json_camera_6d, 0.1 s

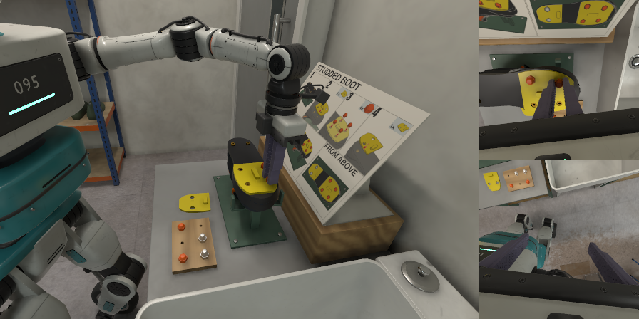R -298 -46 201, -6 84 54, -12 53 -84, 128. L 73 39 607, -6 84 54, 36 52 -77, 17. Base. Camera 536, 6 -84 -54
{"right": {"position": [-0.298, -0.046, 0.201], "rotation": [0.991, 0.115, -0.067, -0.119, 0.532, -0.838], "gripper": 0.128}, "left": {"position": [0.073, 0.039, 0.607], "rotation": [0.932, -0.144, 0.333, 0.357, 0.525, -0.773], "gripper": 0.017}, "base": [0.000, 0.000, 0.000]}

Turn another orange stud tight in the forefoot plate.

{"right": {"position": [-0.298, -0.045, 0.201], "rotation": [0.991, 0.116, -0.067, -0.119, 0.532, -0.838], "gripper": 0.128}, "left": {"position": [0.074, 0.039, 0.606], "rotation": [0.979, -0.057, 0.195, 0.195, 0.536, -0.821], "gripper": 0.027}, "base": [0.000, 0.000, 0.000]}
